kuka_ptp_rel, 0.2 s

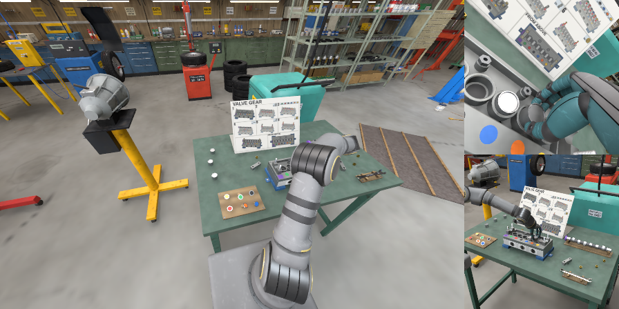R joints 29 37 -34 85 64 51 -80, 439 -375 99, 1 1 -100, 99 -17 1, 22, tips 12 20 104, 20 54 106, 5 55 105. Torso joints 537. Base. Camera 19 138 653, 70 -18 -70, -24 -97 0

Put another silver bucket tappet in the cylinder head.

PTP_REL {A1 0.12, A2 0.19, A3 0.15, A4 0.03, A5 0.19, A6 -0.15, A7 -0.23}
GRIP(21.1)
SET_thumb({thumb_x -2.1, thumb_y -14.1, thumb_z 3.0})
SET_index({index_x 1.1, index_y 9.0, index_z 2.0})
SET_middle({middle_x 0.0, middle_y 6.0, middle_z 2.0})
